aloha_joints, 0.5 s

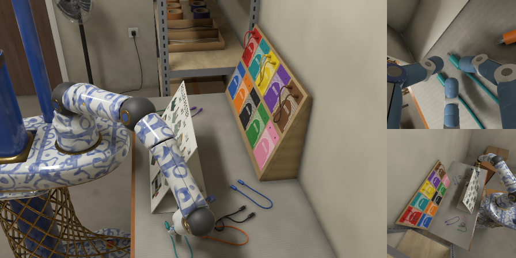R joints 45 71 -14 61 29 92 13, 387 -300 37, -15 68 -71, 14 -70 -70, 23, tips 0 -19 147, 17 9 146, -17 10 147. Torso joints 585. Base. Camera 329 -1131 963, 10 81 -57, 99 -12 -1
[0.791, 1.239, -0.243, 1.073, 0.503, 1.614, 0.228, 0.16, 0.000, -0.019, 0.147, 0.017, 0.009, 0.146, -0.017, 0.010, 0.147, 0.585, 0.000, 0.000, 0.000]

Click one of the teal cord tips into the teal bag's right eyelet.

[0.802, 1.308, -0.221, 1.043, 0.521, 1.631, 0.230, 0.16, 0.000, -0.019, 0.147, 0.016, 0.010, 0.147, -0.017, 0.010, 0.147, 0.585, 0.000, 0.000, 0.000]
